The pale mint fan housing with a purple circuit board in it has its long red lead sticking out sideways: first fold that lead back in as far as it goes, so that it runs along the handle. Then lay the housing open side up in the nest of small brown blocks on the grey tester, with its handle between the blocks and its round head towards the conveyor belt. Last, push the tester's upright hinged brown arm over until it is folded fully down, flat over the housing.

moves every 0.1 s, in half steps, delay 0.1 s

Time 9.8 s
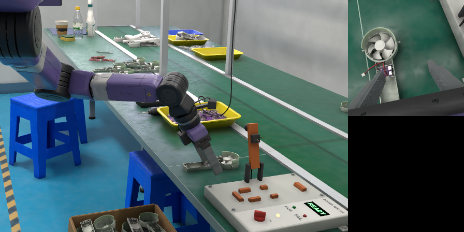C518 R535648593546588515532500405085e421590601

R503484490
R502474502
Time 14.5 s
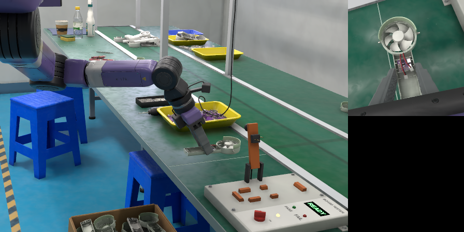C518 R530639603545588516533500405037e416584605

hold
R495494480
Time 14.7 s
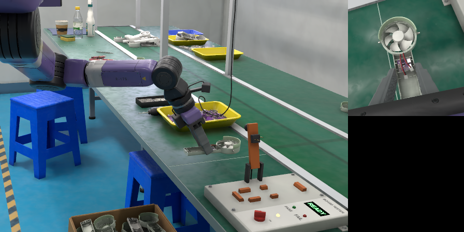C518 R530639603545588516533500405037e415584605

R490492459
R485488435
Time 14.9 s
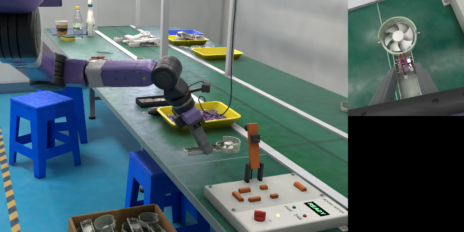C518 R530638601545588516533500405037e415584604

R480486416
R479484404500498500500
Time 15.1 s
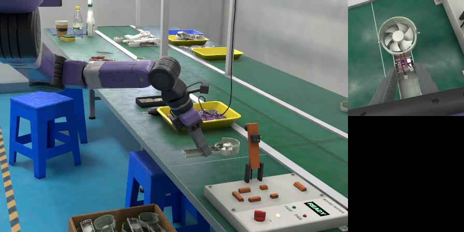C518 R528637593545588516533500406037e415586604

R476484398
R476482396e526524486
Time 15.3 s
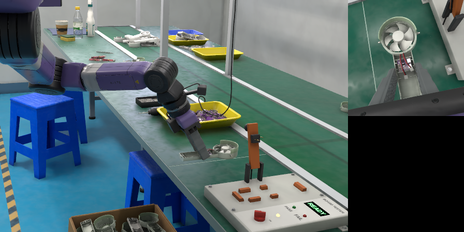C518 R526636582546587516533500406037e417588603

R480482396
R494486394498498500500
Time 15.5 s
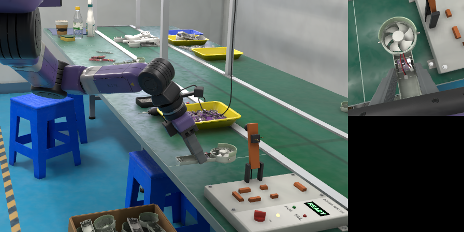C518 R523634571546587516534500406037e421591601

R508490396
R527492399500498502500
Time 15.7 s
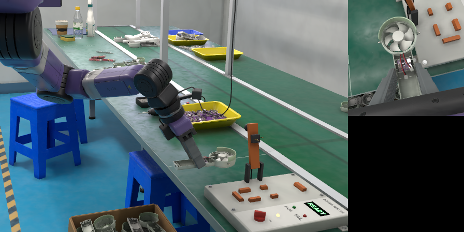C518 R523633560545588516534499406037e429593599

R546494407e611518459
R568496424500498500500
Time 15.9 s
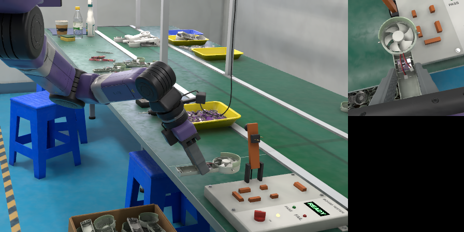C518 R527632549545588517535500406037e442595595

R584496450
R595498485
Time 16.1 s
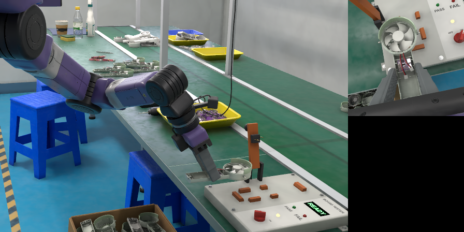C518 R535632542544588517536500407037e453594590

R599498517
R597498531
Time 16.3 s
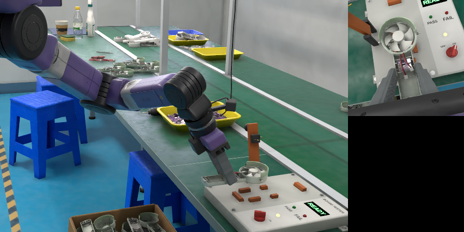C518 R545632541544588517536500407037e460592588

R587498532
R569496529
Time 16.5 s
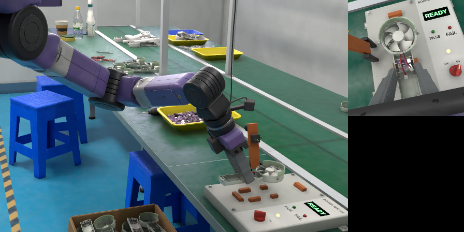C518 R556632544544588517536500407037e464589587

R547496522
R524498513
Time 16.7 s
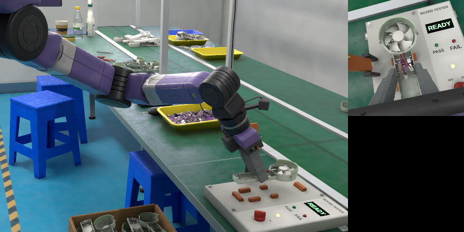C518 R563632547544588517536500407037e467587586

R507496505
hold
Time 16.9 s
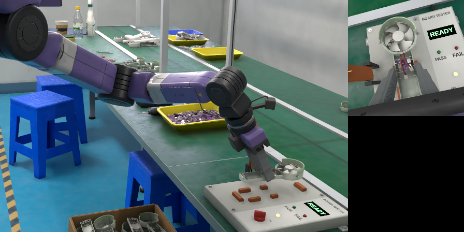C518 R565632548544588517536500407037e467587587

hold
hold
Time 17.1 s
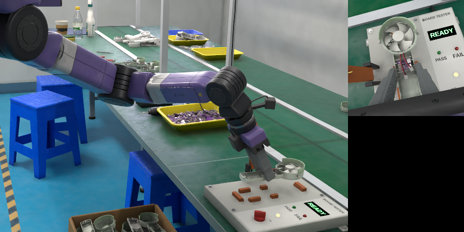C518 R564632548545588517536500407037e467587587

hold
R498498500
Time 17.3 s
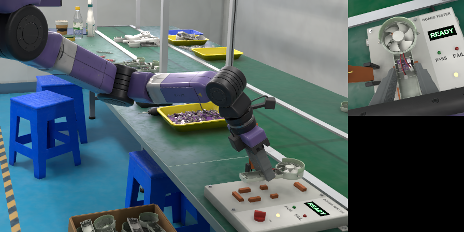C518 R564632548545588517536500407037e467587587

hold
R498496500
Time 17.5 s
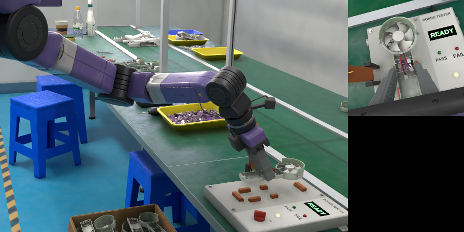C518 R564632548545588517536500407037e467587587

hold
hold
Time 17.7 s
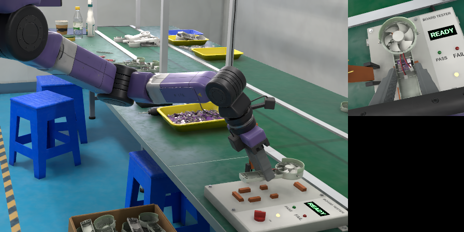C518 R564632548545588517536500407037e467587587

R500498500
R500506500
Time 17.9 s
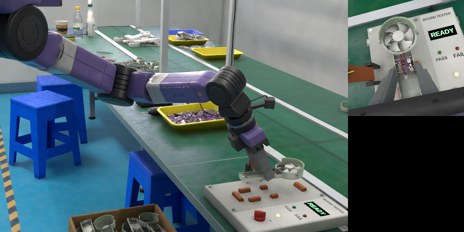C518 R564632549545588517536500407037e467587587

R498518500
R498530498500498500500
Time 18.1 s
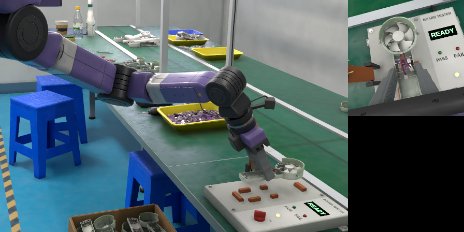C518 R564634549545588517536500407037e466588587

R498536498
R498532498
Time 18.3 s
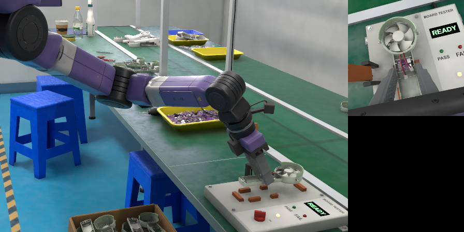C518 R564638549544588517536500407037e465590586

R498522500
R498514500
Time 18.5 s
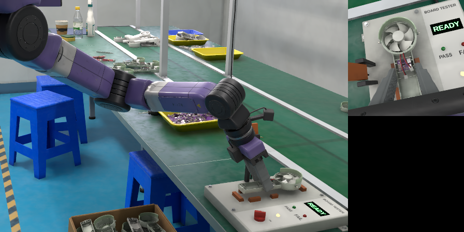C518 R564641549544588517537500407037e464591585

R500512500
R500508498
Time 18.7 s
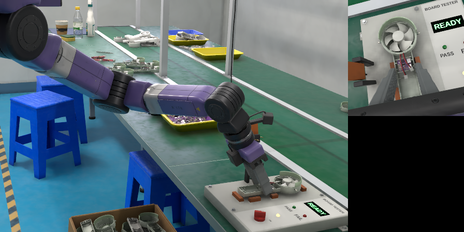C518 R564643549544588517537500407037e464592585

hold
hold
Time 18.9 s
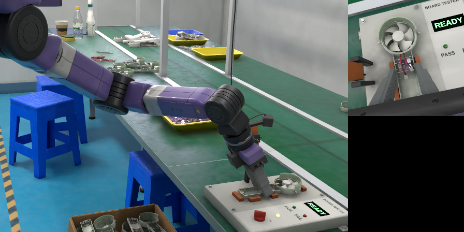C518 R564644549545588517537500407037e464592585

hold
R500498500500500500515
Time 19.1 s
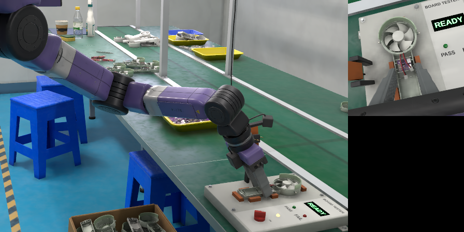C518 R564644549544588517537500407037e464592585

hold
hold
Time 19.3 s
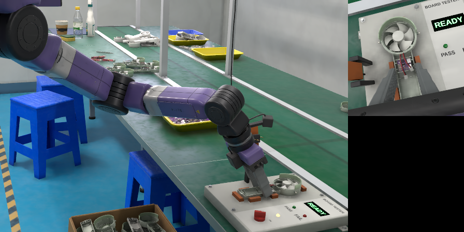C518 R564644549544588517537500407037e464592585

hold
hold
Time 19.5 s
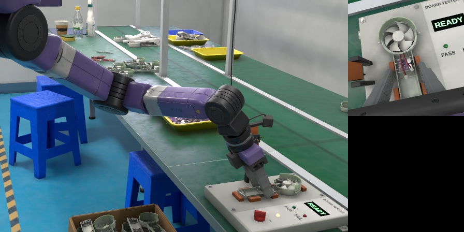C518 R564644549544588517537500407052e464592585

hold
R498488498498496500500
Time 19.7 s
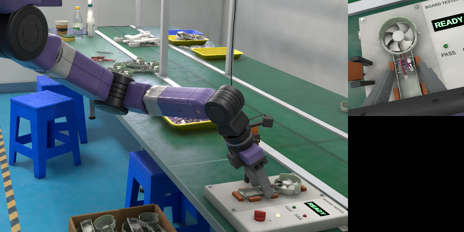C518 R564644549544588517537500407052e464592585

R498470498494490503500
R498460498489484506500
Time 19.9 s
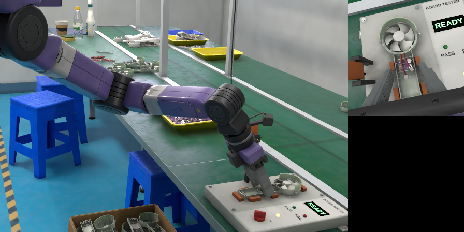C518 R564641549543589517540498408052e465592585

R498460498483476506500
R500466498479470509500
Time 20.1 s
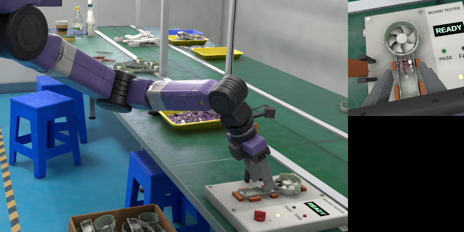C518 R564637549540591515548493412052e467590584

R500472498479470511500
R500476498479470511500
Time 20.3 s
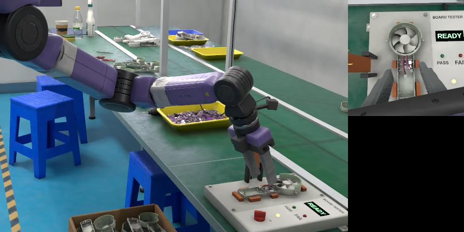C518 R564634548534593511558489419052e469590583

R500478498479470509500
R499478496479470509500
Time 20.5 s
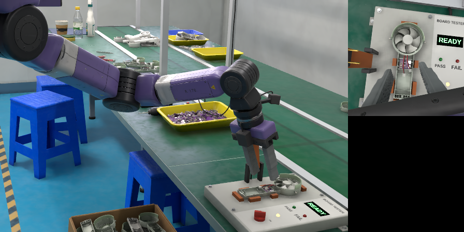C518 R564632548530595507567485428052e471589582

R499478496479470509500
R502478498479470509500
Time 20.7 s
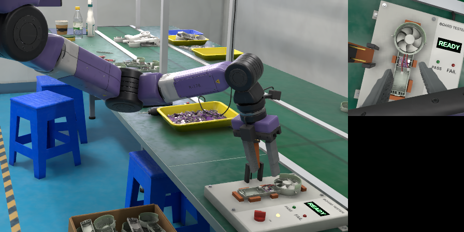C518 R564630548526597503576481438052e473589581

R502478498479472509500
R501478496479472509500
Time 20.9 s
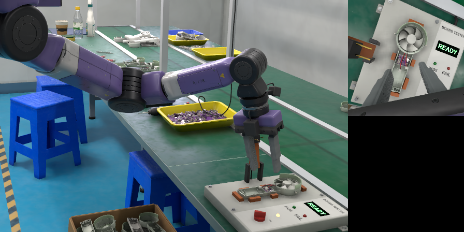C518 R564628548523597497583479448052e474588580

R499478496479470511500
R501478496479470511500
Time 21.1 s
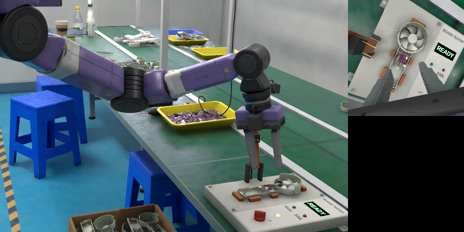C518 R564625547519598492589479459052e476588579

R502478498479470509500
R502476498479470509500e505490503
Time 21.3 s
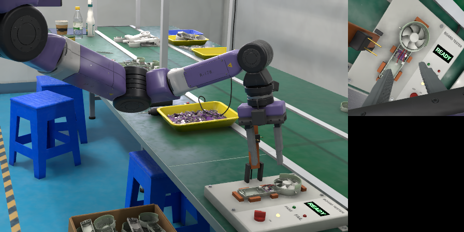C518 R565623547517598486594480472052e477587578

R500476500479470509500e502480514
R500476502479470509500e500484512
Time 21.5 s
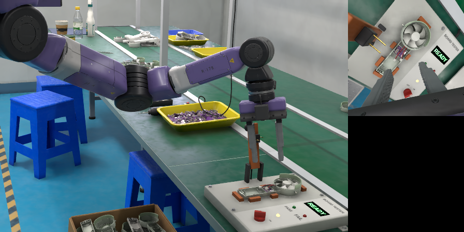C518 R565621547516597480597481484052e477585579

R499476506479470509500
R497474510479472509500
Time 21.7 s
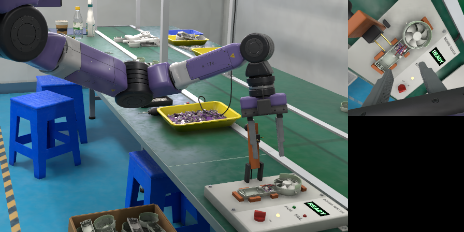C518 R565619548515595474599484497052e477585580

R496474519479472509500e490488517
R492474533479472509500e482480529
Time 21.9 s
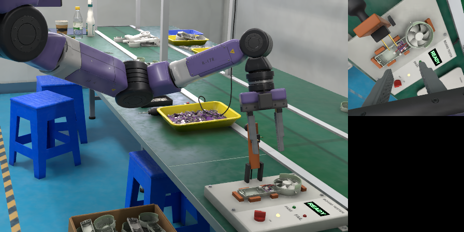C518 R565616550515594468599488509052e476584581

R485472555481474509500e476486530
R479474569483476508500e474492528
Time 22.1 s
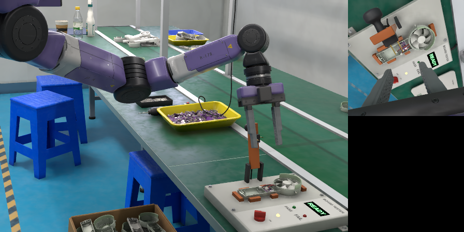C518 R563613556515591463598492520052e474582585

R477478580485480506500e469482537
R478484574487482506494e467478537
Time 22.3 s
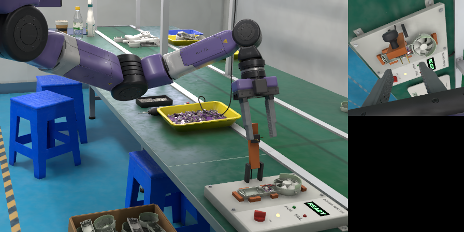C518 R561611564516589458596496528052e470580588

R479496555489484506500e473490524
R486504530492488503500
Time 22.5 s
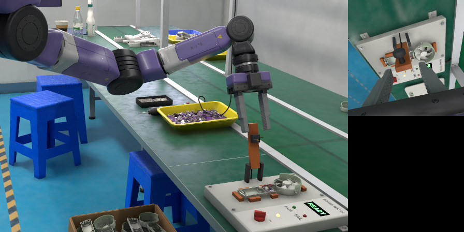C518 R558611571517588455594499534046e467579591

R493500511
R498498500
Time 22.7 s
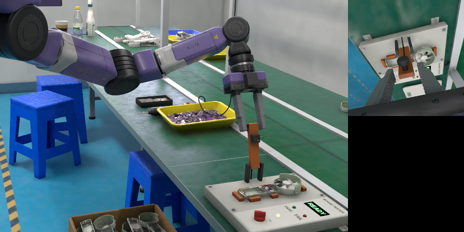C518 R558611572518587454593500537046e466579592

hold
R500498498500500500481
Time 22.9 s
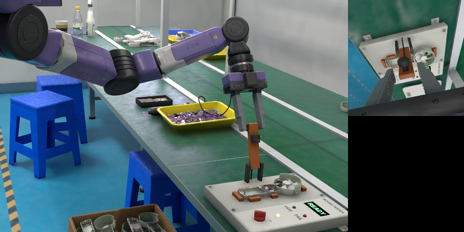C518 R558611573518587455593500537046e466579592

hold
hold
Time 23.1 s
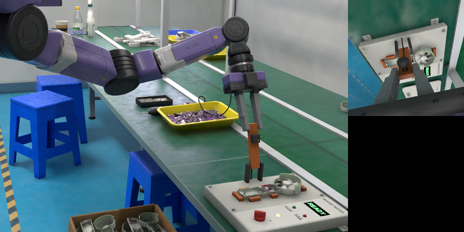C518 R558611573518587455593500537028e466579592

R498498498500500500497
hold
R498498498500500502496
R498498498500500502508
hold
R498498498500500500500
hold
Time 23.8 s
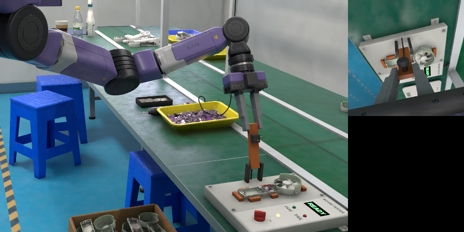C518 R558611573518587455593500537028e466579592

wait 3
R505494481
R513492462
